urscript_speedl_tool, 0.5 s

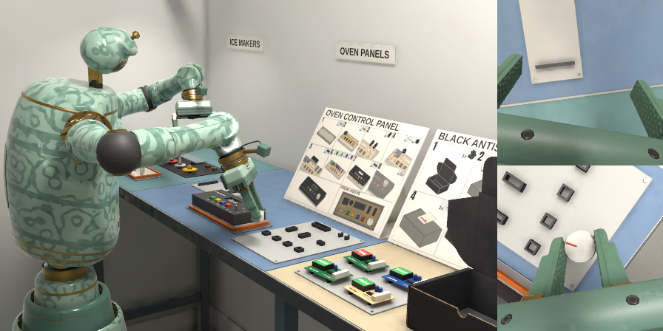R 20 467 1506, 40 91 -8, -22 1 -98, 29. L -165 402 2069, 10 91 -40, -97 0 -23, 110. Base. Camera 556, 0 23 97, 100 0 0

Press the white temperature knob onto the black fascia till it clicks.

speedl(in_tool([-0.107, -0.187, -0.057, -0.18, 0.00, 0.37]), a=5) # right
rq_move(210) # right
speedl(in_tool([0.000, 0.000, 0.000, 0.00, 0.00, 0.00]), a=5) # left
rq_move(1) # left
set_base([0.000, 0.000, 0.000])
